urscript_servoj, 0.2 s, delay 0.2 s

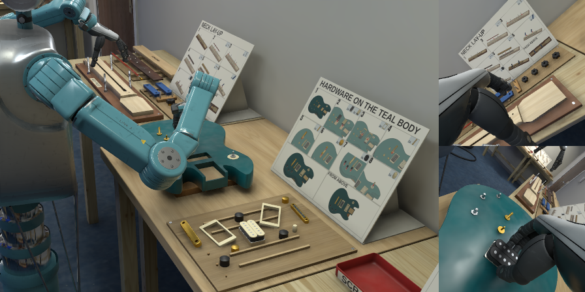R joints 48 37 -32 109 80 -88 -36, 449 -148 929, 1 2 -100, 11 99 2, 33, tips 15 22 124, 21 70 125, 4 70 126. L joints 52 77 -25 137 68 -87 51, 420 318 1049, 0 0 -100, -100 0 0, 96, tips 15 12 123, 21 -106 124, 4 -106 125. Torso joints 285. Base. Camera -293 -1509 1612, 49 77 -41, 85 -53 1
servoj([0.8312, 0.6480, -0.5641, 1.8947, 1.3976, -1.5285, -0.6277]) # right
rq_move(168) # right
set_thumb([0.015, 0.022, 0.124]) # right
set_index([0.021, 0.070, 0.125]) # right
set_middle([0.004, 0.070, 0.126]) # right
servoj([0.9042, 1.3507, -0.4363, 2.3883, 1.1876, -1.5162, 0.8882]) # left
rq_move(0) # left
set_thumb([0.015, 0.012, 0.123]) # left
set_index([0.021, -0.106, 0.124]) # left
set_middle([0.004, -0.106, 0.125]) # left
set_torso([0.285])
set_base([0.000, 0.000, 0.0000])

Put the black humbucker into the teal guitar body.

servoj([0.8361, 0.6474, -0.5641, 1.8916, 1.3987, -1.5322, -0.6281]) # right
rq_move(154) # right
set_thumb([0.015, 0.019, 0.124]) # right
set_index([0.021, 0.073, 0.126]) # right
set_middle([0.004, 0.072, 0.126]) # right
set_base([0.000, 0.000, 0.0001])
